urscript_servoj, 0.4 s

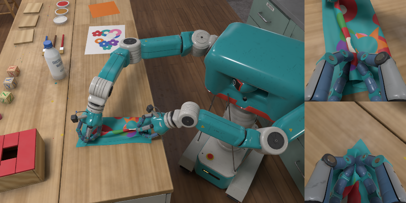R joints 83 67 -55 73 -108 69 -15, 705 -409 15, 55 -3 -84, -64 -66 -39, 5, tips 0 -9 121, 8 0 121, 0 9 121, -9 0 121. L joints 92 -1 -49 62 52 -52 148, 551 -264 20, 36 -73 -58, -43 -68 59, 13, tips 0 14 123, 13 0 123, 0 -13 123, -13 0 123. Torso joints 181. Camera 982 97 799, -55 -39 -74, -58 82 0
servoj([1.4406, 1.1628, -0.9541, 1.2730, -1.8849, 1.2071, -0.2686]) # right
rq_move(245) # right
set_thumb([0.000, -0.009, 0.121]) # right
set_index([0.008, 0.000, 0.121]) # right
set_middle([0.000, 0.009, 0.121]) # right
set_ring([-0.009, 0.000, 0.121]) # right
servoj([1.5986, -0.0256, -0.8574, 1.0830, 0.9126, -0.9063, 2.5781]) # left
rq_move(229) # left
set_thumb([0.000, 0.014, 0.123]) # left
set_index([0.013, 0.000, 0.123]) # left
set_middle([0.000, -0.013, 0.123]) # left
set_ring([-0.013, 0.000, 0.123]) # left
set_torso([0.181])

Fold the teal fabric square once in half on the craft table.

servoj([1.4684, 1.1244, -0.9578, 1.1850, -1.8781, 1.2086, -0.3205]) # right
rq_move(219) # right
set_thumb([0.000, -0.020, 0.123]) # right
set_index([0.019, 0.000, 0.123]) # right
set_middle([0.000, 0.019, 0.123]) # right
set_ring([-0.020, 0.000, 0.123]) # right
servoj([1.6129, -0.0258, -0.8428, 1.0644, 0.9160, -0.8998, 2.5697]) # left
rq_move(169) # left
set_thumb([0.000, 0.028, 0.123]) # left
set_index([0.027, 0.000, 0.123]) # left
set_middle([0.000, -0.037, 0.124]) # left
set_ring([-0.032, 0.000, 0.124]) # left
